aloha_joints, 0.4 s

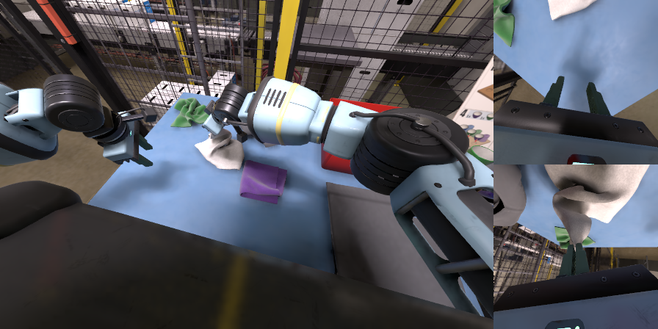R joints 115 -12 -100 61 -113 41 10, 592 243 123, 46 54 -70, -89 32 -33, 3. L joints 83 82 -55 134 75 -86 -13, 402 371 129, 25 4 -97, -86 -45 -24, 44. Torso joints 405. Base. Head 14 54. Camera 184 18 500, 56 14 -81, 25 -97 0
[1.441, 1.434, -0.960, 2.333, 1.311, -1.507, -0.225, 0.40, 1.999, -0.216, -1.746, 1.066, -1.976, 0.712, 0.172, 0.03, 0.405, 0.000, 0.000, 0.000, 0.251, 0.951]

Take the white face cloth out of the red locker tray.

[1.443, 1.399, -0.968, 2.341, 1.284, -1.557, -0.172, 0.40, 1.996, -0.228, -1.777, 1.048, -1.979, 0.693, 0.196, 0.01, 0.406, 0.000, 0.000, 0.000, 0.251, 0.951]
